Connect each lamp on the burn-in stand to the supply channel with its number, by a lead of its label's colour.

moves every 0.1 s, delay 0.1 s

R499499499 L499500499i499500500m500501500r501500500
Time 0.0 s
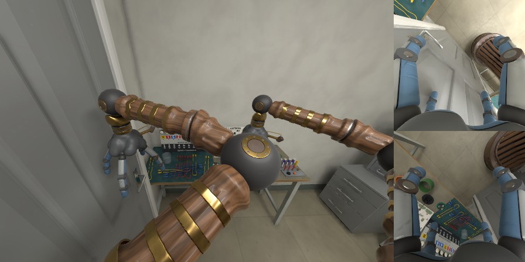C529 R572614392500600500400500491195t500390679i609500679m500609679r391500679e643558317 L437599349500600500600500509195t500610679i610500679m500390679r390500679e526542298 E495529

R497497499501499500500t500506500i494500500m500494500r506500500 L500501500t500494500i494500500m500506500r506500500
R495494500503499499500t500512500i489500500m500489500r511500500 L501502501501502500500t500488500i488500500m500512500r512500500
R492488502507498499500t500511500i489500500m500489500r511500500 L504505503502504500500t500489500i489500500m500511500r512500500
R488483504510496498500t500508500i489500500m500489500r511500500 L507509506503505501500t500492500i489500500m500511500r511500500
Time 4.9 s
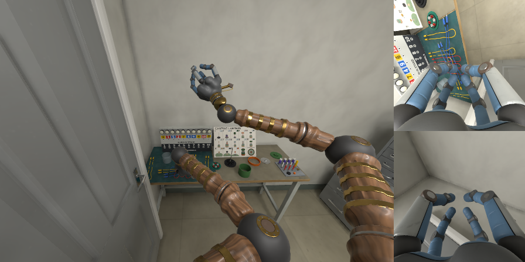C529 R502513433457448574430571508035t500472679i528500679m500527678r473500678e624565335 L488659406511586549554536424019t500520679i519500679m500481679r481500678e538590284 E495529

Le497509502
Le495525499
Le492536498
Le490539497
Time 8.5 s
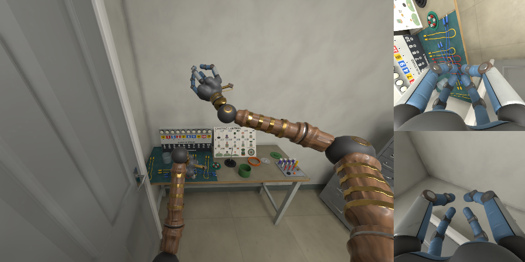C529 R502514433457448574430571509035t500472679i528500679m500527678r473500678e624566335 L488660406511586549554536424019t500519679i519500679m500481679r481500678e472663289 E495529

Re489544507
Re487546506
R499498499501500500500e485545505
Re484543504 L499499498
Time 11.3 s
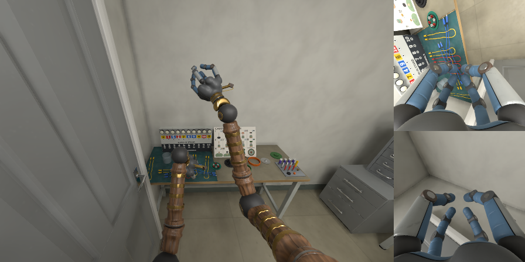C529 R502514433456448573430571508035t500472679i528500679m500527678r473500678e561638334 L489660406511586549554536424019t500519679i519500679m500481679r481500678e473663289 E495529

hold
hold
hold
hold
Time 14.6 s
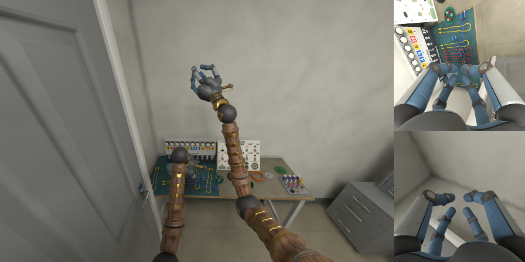C529 R502514434457448573430571509035t500472679i528500679m500527678r473500678e557639334 L489660406511586549554536424019t500519679i519500679m500481679r481500678e473663290 E495529

B536472529
B539470532
B541468534
B543466536
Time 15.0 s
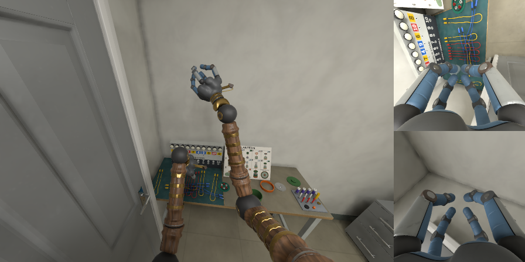C528 R502514433457448573430571509035t500472679i528500679m500527678r473500678e557639334 L489660406511586549554536424019t500519679i519500679m500481679r481500678e472663290 E495529

B544465537
B545464537
B546464537
B546464538
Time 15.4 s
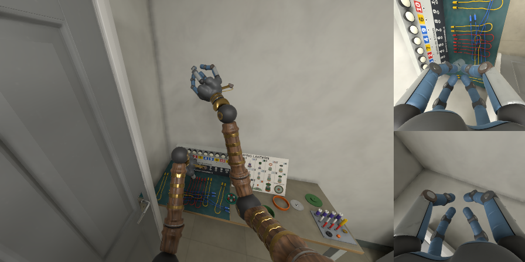C529 R502514433457448573430571509035t500472679i528500679m500527678r473500678e557639333 L489660406511586549554536424019t500519679i519500679m500481679r481500678e472663289 E495529

B545464538
B544465537
B543466536
B542468534
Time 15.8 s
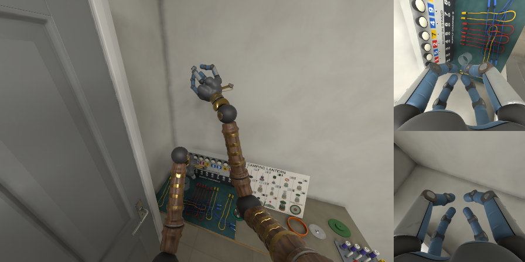C529 R502514433457448573430571509035t500472679i528500679m500527678r473500678e557639333 L489660406511586549554536424019t500519679i519500679m500481679r481500678e472663289 E495529

B539469532
B536471530
B533473528
B530476525
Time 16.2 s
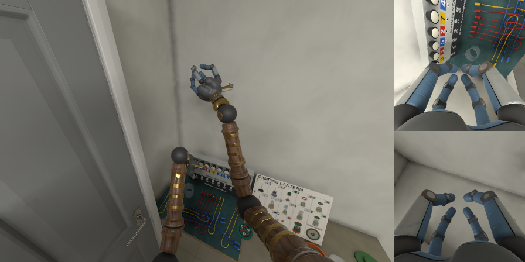C529 R502514433457448573430571509035t500472679i528500679m500527678r473500678e557639333 L489660406511586549554536424019t500519679i519500679m500481679r481500678e472663289 E495529

B526479521
B522483518
B518486515
B513489512
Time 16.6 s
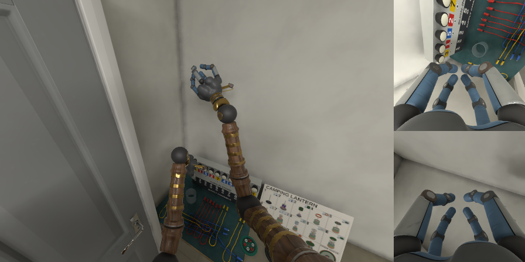C529 R502514433457448573430570509035t500472679i528500679m500527678r473500678e556639332 L488660405511586549554536424019t500519679i519500679m500481679r481500678e472663289 E495529

B509492508
hold
hold
hold
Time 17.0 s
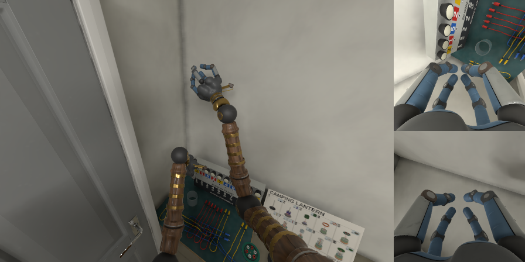C529 R502514432457448573430570509035t500472679i528500679m500527678r473500678e556639332 L489660405511586549554536424019t500519679i519500679m500481679r481500678e472663288 E495529

hold
hold
R500500501
hold
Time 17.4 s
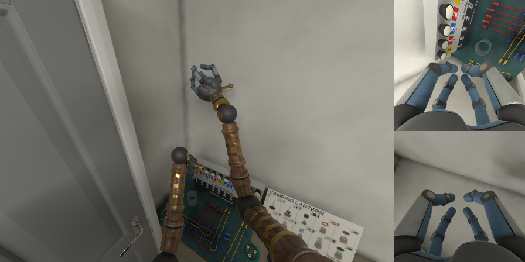C529 R502514433457448573430571509035t500472679i528500679m500527678r473500678e557639334 L489659406511586549554536424019t500519679i519500679m500481679r481500678e473663290 E495529

hold
hold
hold
hold
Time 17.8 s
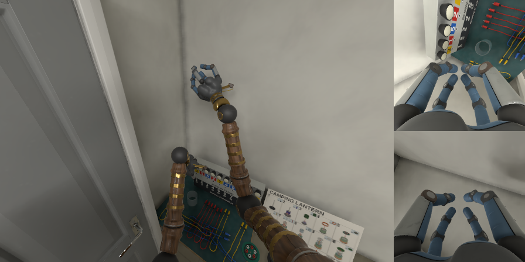C529 R502514433457448573430571509035t500472679i528500679m500527678r473500678e557639333 L489660406511586549554536424019t500519679i519500679m500481679r481500678e472663289 E495529

E498510
E492535
E486565
E481586
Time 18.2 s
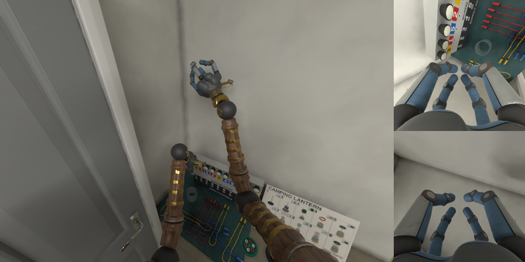C531 R500513433456448573430571508035t500472679i528500679m500527678r473500678e556638334 L487659406511586549555536425019t500519679i519500679m500481679r481500678e472662289 E495531

E481586
E486564
hold
hold
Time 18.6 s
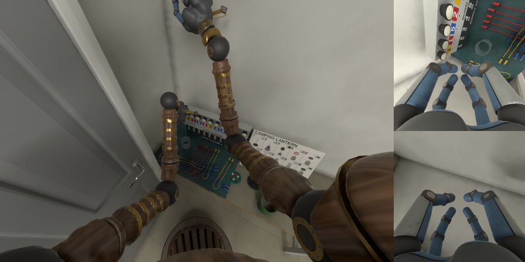C551 R485505437451448569429571503035t500472679i528500679m500527678r473500678e548631342 L474651409507586550560536429019t500519679i519500679m500481679r481500678e467655291 E490551

hold
hold
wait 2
R499500498
R500505496498500500500 L499502500500502501500
